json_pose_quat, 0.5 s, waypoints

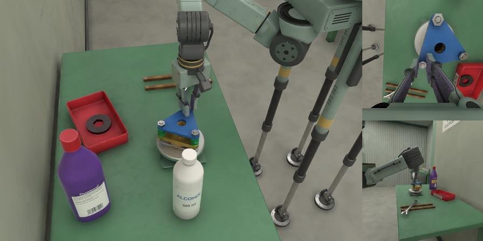R 601 121 139, 0 0 -100, 99 16 0, 17. Base. Camera 847 765 816, -22 -64 -73, -95 31 2
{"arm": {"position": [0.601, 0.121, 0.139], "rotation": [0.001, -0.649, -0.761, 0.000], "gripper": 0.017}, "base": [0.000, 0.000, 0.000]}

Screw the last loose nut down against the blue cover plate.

{"arm": {"position": [0.602, 0.121, 0.140], "rotation": [0.000, -0.744, -0.668, 0.000], "gripper": 0.000}}
